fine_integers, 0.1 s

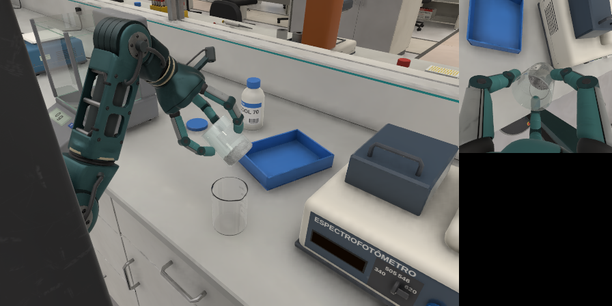R 65 -447 181, -51 -39 -77, -74 66 15, 60, tips 0 -37 152, 32 19 152, -34 20 152. Camera -323 -56 504, 57 -61 -56, -73 -69 0
6548,-44746,18056,10644,-22081,1828,5957,0,-3744,15164,3238,1869,15188,-3414,1971,15198

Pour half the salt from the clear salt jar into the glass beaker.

3718,-44092,18001,10235,-20632,1409,4485,0,-2531,14823,1540,1121,14596,-1513,1270,14649
